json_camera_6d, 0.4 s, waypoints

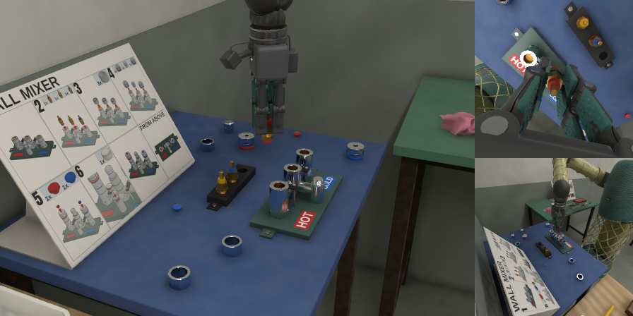R 55 -67 931, 2 89 46, -13 -45 88, 19. Camera 1390, -1 -89 -45
{"arm": {"position": [0.055, -0.067, 0.931], "rotation": [-0.991, 0.078, -0.111, -0.134, -0.450, 0.883], "gripper": 0.019}}

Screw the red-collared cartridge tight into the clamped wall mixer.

{"arm": {"position": [0.073, -0.001, 0.915], "rotation": [-0.928, 0.188, -0.320, -0.371, -0.414, 0.832], "gripper": 0.000}}
